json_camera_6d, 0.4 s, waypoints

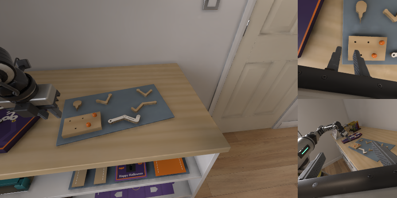R 301 -57 212, -97 -10 23, 25 -52 82, 110. L -298 47 440, -5 52 85, 99 -8 10, 28. Camera 402, 0 -78 -63
{"right": {"position": [0.301, -0.057, 0.212], "rotation": [-0.041, -0.850, -0.526, 0.251, -0.518, 0.818], "gripper": 0.110}, "left": {"position": [-0.298, 0.047, 0.440], "rotation": [-0.119, -0.850, 0.513, 0.992, -0.077, 0.101], "gripper": 0.028}}

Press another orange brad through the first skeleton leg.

{"right": {"position": [0.301, -0.057, 0.212], "rotation": [-0.040, -0.850, -0.526, 0.252, -0.518, 0.818], "gripper": 0.110}, "left": {"position": [-0.208, 0.048, 0.459], "rotation": [0.029, -0.854, 0.519, 0.999, 0.018, -0.026], "gripper": 0.028}}
